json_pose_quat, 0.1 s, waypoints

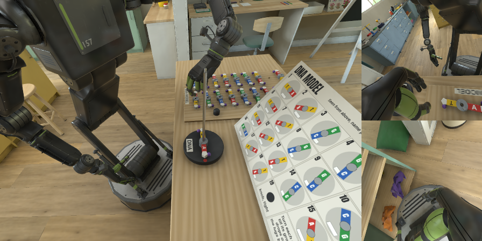R 120 -144 545, 10 87 -48, 43 -47 -77, 96, tips 15 -12 123, 21 106 124, 4 106 125, -13 107 122, -28 104 102. L 370 148 924, -7 4 -100, 42 91 1, 30, tips 15 -24 124, 23 -69 125, 6 -69 125, -10 -40 66, -21 -39 60. Base. Camera 620 -331 1307, -41 57 -71, 85 52 -8
{"right": {"position": [0.120, -0.144, 0.545], "rotation": [0.486, -0.844, -0.165, -0.155], "gripper": 0.096, "thumb": [0.015, -0.012, 0.123], "index": [0.021, 0.106, 0.124], "middle": [0.004, 0.106, 0.125], "ring": [-0.013, 0.107, 0.122], "little": [-0.028, 0.104, 0.102]}, "left": {"position": [0.370, 0.148, 0.924], "rotation": [0.039, -0.214, -0.976, -0.013], "gripper": 0.030, "thumb": [0.015, -0.024, 0.124], "index": [0.023, -0.069, 0.125], "middle": [0.006, -0.069, 0.125], "ring": [-0.010, -0.040, 0.066], "little": [-0.021, -0.039, 0.060]}, "base": [0.000, 0.000, 0.000]}

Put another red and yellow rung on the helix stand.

{"right": {"position": [0.121, -0.144, 0.545]}, "left": {"position": [0.362, 0.158, 0.903], "rotation": [0.038, -0.329, -0.944, -0.016], "thumb": [0.014, -0.024, 0.124], "little": [-0.021, -0.039, 0.059]}}
